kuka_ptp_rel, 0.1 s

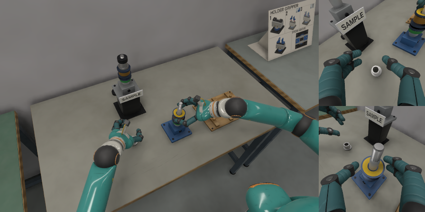R joints 60 38 -43 106 -138 60 -72, 572 0 144, 63 53 -57, 71 -69 14, 59, tips 0 -38 145, 12 34 146, -12 41 147. L joints 47 61 -31 99 -104 45 -110, 603 209 128, 63 -53 -57, -74 -64 -21, 46, tips 0 32 145, 12 -31 146, -12 -31 147. Torso joints 484. Base. Camera 168 324 824, 54 -30 -78, -46 -89 3

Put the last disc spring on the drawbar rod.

R: GRIP(64.1)
L: GRIP(46.2)
